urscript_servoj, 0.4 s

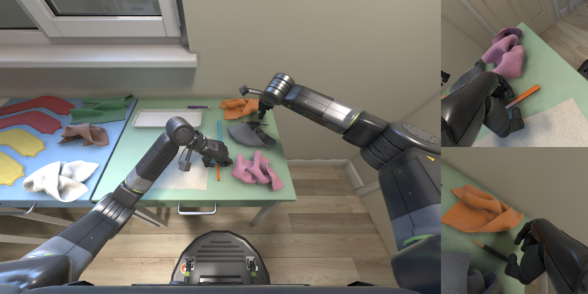R joints 80 33 -78 83 -136 72 -118, 642 -173 817, 0 0 -100, 99 -16 0, 10, tips 17 29 106, 18 65 108, 6 44 74, -10 40 66, -22 39 59. L joints 38 17 -37 105 59 -88 -37, 414 11 758, 1 0 -100, -4 100 0, 11, tips 17 -28 106, 18 -66 108, 6 -43 74, -10 -40 66, -22 -39 59. Torso joints 216. Base. Head 0 48. Camera 129 -1 1291, 58 0 -82, 0 -100 0
servoj([1.4009, 0.5766, -1.3647, 1.4478, -2.3773, 1.2492, -2.0510]) # right
rq_move(229) # right
set_thumb([0.017, 0.029, 0.106]) # right
set_index([0.018, 0.065, 0.108]) # right
set_middle([0.006, 0.044, 0.074]) # right
set_ring([-0.010, 0.040, 0.066]) # right
set_little([-0.022, 0.039, 0.059]) # right
servoj([0.6650, 0.2934, -0.6512, 1.8310, 1.0275, -1.5426, -0.6397]) # left
rq_move(225) # left
set_thumb([0.017, -0.028, 0.106]) # left
set_index([0.018, -0.066, 0.108]) # left
set_middle([0.006, -0.043, 0.074]) # left
set_ring([-0.010, -0.040, 0.066]) # left
set_little([-0.022, -0.039, 0.059]) # left
set_torso([0.216])
set_base([0.000, 0.000, 0.0000])
set_head([0.0011, 0.8368])

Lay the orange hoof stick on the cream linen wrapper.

set_thumb([0.017, 0.030, 0.107]) # right
set_middle([0.006, 0.043, 0.075]) # right
set_ring([-0.010, 0.041, 0.066]) # right
servoj([0.6564, 0.2940, -0.6556, 1.8228, 1.0220, -1.5299, -0.6495]) # left
rq_move(224) # left
set_little([-0.021, -0.039, 0.059]) # left
set_base([0.000, 0.000, 0.0001])
set_head([0.0030, 0.8374])
